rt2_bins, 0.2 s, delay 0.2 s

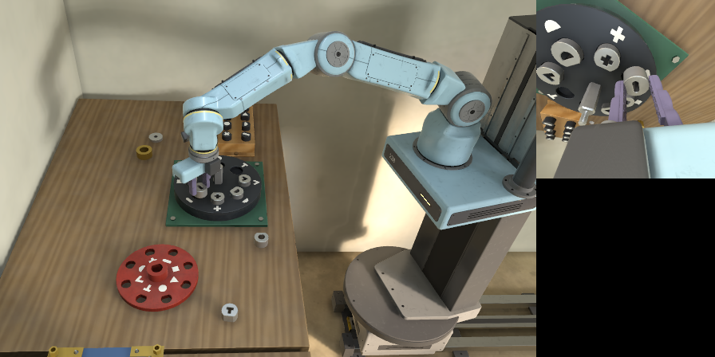R 748 0 86, 0 0 -100, 89 46 0, 29. Camera 926 880 880, -28 -71 -65, -95 30 7

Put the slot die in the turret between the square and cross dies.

0 129 127 123 128 128 128 255
